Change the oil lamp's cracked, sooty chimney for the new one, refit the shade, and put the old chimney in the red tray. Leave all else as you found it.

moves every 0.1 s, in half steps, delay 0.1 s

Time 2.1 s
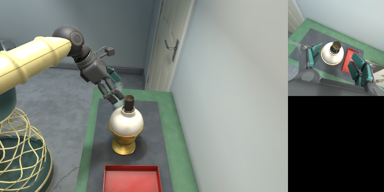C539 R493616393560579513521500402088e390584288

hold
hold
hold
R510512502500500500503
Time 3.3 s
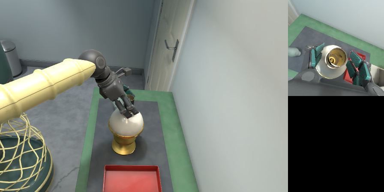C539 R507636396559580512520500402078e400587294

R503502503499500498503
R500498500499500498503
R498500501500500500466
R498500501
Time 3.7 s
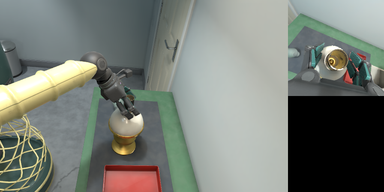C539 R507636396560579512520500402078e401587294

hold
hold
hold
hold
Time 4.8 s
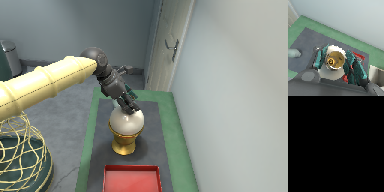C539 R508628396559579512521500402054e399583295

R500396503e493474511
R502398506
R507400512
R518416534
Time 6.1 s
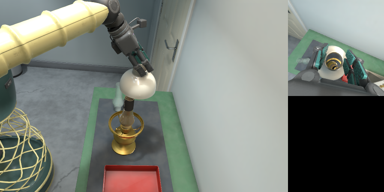C539 R513595407560579512520500402054e404569309

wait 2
R506498513
R514498530500502500500
R528504552500504500500
R537512570500504500500
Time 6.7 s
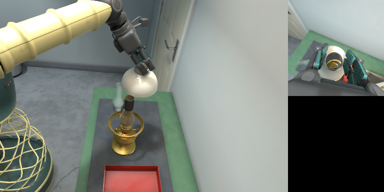C539 R517595413559580512519500402054e408567315

R542526579500504500500
R544538578500506500500
R538556567500506500500
R532572557500506497500
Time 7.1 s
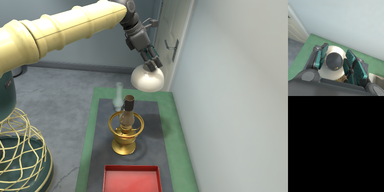C539 R526604430559580509515500401054e419565330

R522588539502506499500e538522531
R513594525500506500500e534530516
R506598513500506500500e528530508
R501600504500504500500e523528502
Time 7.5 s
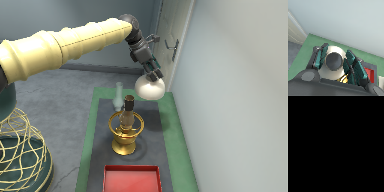C539 R530624436560580506510500401054e426571335

R498600501501504502500
R497602500501504502500
R499600498500504500500
R497600500500504500500
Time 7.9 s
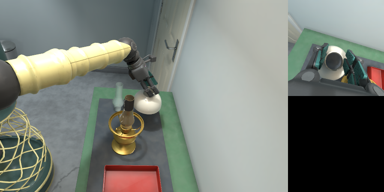C539 R530647436560580505507501400054e431577335

R497596500500506500500
R497594500500506503500
R498574501
R498554501
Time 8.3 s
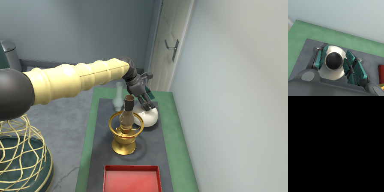C539 R530667436560580503504501400054e436584337

R497534500
R497522500
R498510501
R498502501
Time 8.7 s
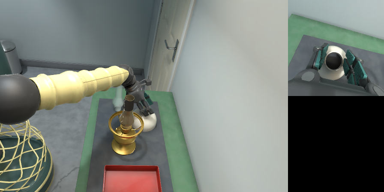C539 R530672436560580503504500400054e438586338

hold
hold
R500502500500502500534
hold
hold
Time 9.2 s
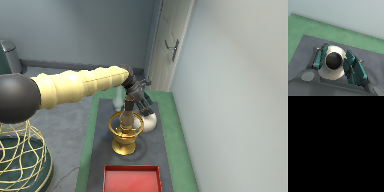C539 R530673436560580502503500400061e438586338

hold
hold
hold
hold
hold
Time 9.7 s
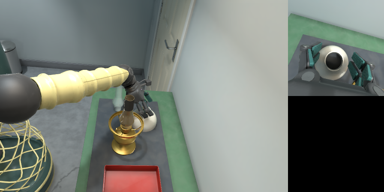C539 R530673436560580502503500400088e438586338

R494484499500498500500
R487464500500498500503
R477434501500498500500
R469414500500496500496e468468477
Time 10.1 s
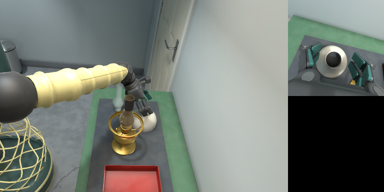C539 R528665436560580503504500400091e435582336

R464402501500496500500
R465400498500496500495
R463394499500494500500
R462396495500494503500
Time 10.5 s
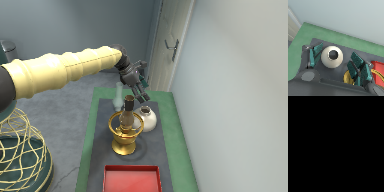C539 R520643436560580505508500400084e426574331

R459396485500496503500
R456404475498496501497
R454410463500494500507
R452418449500494500500
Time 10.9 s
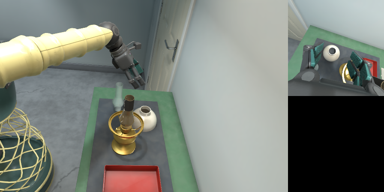C539 R510622430560580508512500401081e415567323

R453434430498494501500e441506429
R451450419500494503497
R455468408501494502507
R455482402500496500500
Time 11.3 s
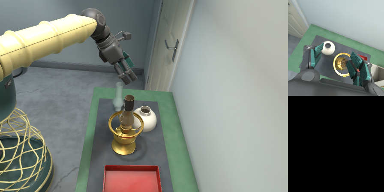C539 R499610413559580511517501401078e401570306

R458500402498496501500
R464512410498496501500
R477524438498496501500
R489526471
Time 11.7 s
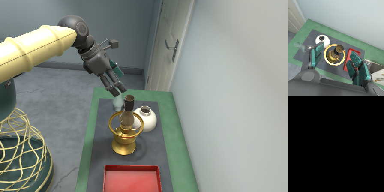C539 R492612395559580512520501402078e389580291

R498518491498500501503
hold
hold
R500500500500500500495
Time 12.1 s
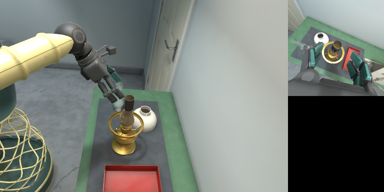C539 R491615393558580512520500402081e388581289

hold
hold
hold
R508512504
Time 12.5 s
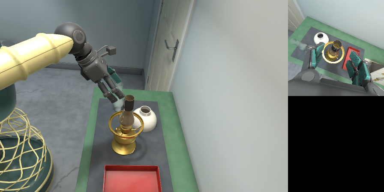C539 R491615393558580512520500402076e388581289

R519528505500500500492
R535550508
R545564510498500501495
R546562511
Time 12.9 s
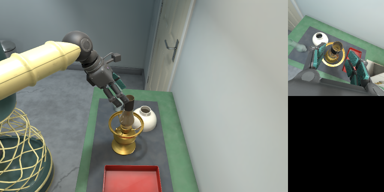C539 R498624395558581512520500402064e394582292

R539554509e533516512
R528540505502500499500
R519526505
R508512504
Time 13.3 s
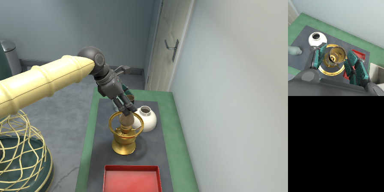C539 R505634396558581512520500402064e399585294

R501502504500500500503
R498498501500500500503
R500500500500500500465
hold
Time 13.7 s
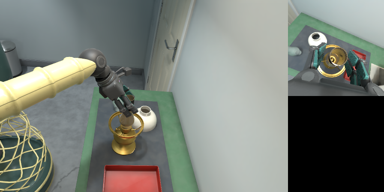C539 R506634396558581512520500402055e399585294

hold
hold
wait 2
R498486501
R500472503
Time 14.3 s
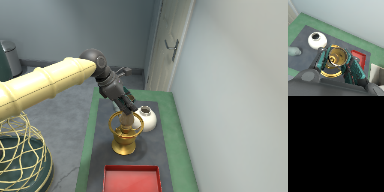C539 R506634396558581512520500402039e399585294

R500454503
R500444500
R500450500
R500466500
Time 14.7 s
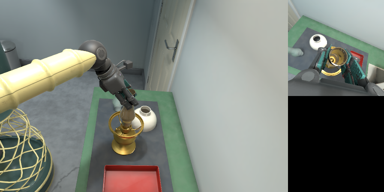C539 R506624396558581512520500402039e398581295

R498482501
hold
hold
R501500502
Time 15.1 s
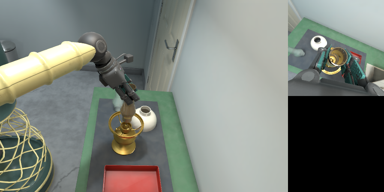C539 R505621396558581512520500402039e398581295

hold
hold
R487498490500496500500
R472498479500494500500
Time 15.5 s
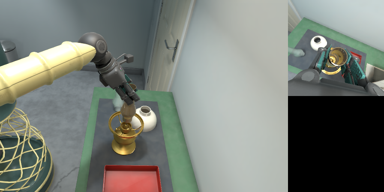C539 R505621395557581512521500402039e397581294

R448498460500488500500
R430498444500482500500
R420500434500480500500
R418510433501478502500
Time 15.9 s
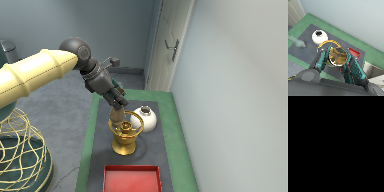C539 R491621384556580519532500405039e383591281

R437542449501476502500
R456576466500476503500
R479600484498476501500
R492606496500478500500
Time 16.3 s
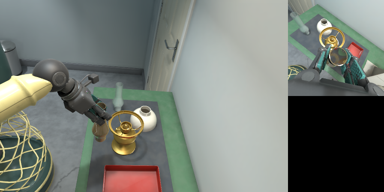C539 R481636376551581529549500413039e372607271

R498606501500480500500
R498604501500480500500e497544490
R498584501501484502500e498538491
R499564498501490502500
